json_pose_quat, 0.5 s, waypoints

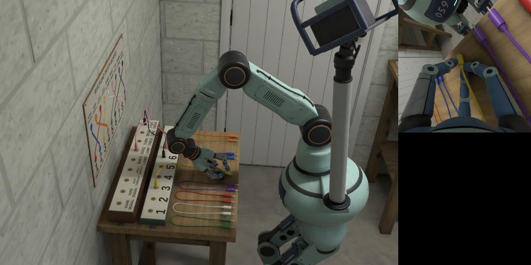R 301 -4 21, -67 -23 -71, 67 21 -71, 9, tips 0 -24 150, 6 3 146, -6 3 146. Base. Camera 269 1469 1239, 7 -82 -57, -100 -9 2
{"arm": {"position": [0.301, -0.004, 0.021], "rotation": [0.221, -0.544, -0.747, 0.313], "gripper": 0.009, "thumb": [0.000, -0.024, 0.150], "index": [0.006, 0.003, 0.146], "middle": [-0.006, 0.003, 0.146]}, "base": [0.000, 0.000, 0.000]}

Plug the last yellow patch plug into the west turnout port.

{"arm": {"position": [0.302, -0.004, 0.049], "gripper": 0.000, "thumb": [0.000, -0.011, 0.147], "index": [0.005, 0.002, 0.145], "middle": [-0.005, 0.002, 0.145]}}
